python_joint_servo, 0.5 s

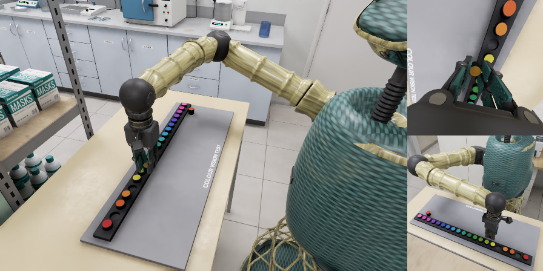R joints 107 15 88 101 107 90 -9, 633 150 945, -1 -1 -100, 100 7 -1, 22. Torso joints 472. Camera 315 646 1486, 22 -77 -60, -95 -31 4
arm.servo_j([1.872, 0.266, 1.535, 1.758, 1.870, 1.573, -0.151])
arm.gripper.move(0.022)
torso.move(0.472)

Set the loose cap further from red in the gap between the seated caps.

arm.servo_j([1.850, 0.155, 1.517, 1.628, 1.842, 1.551, -0.175])
arm.gripper.move(0.000)
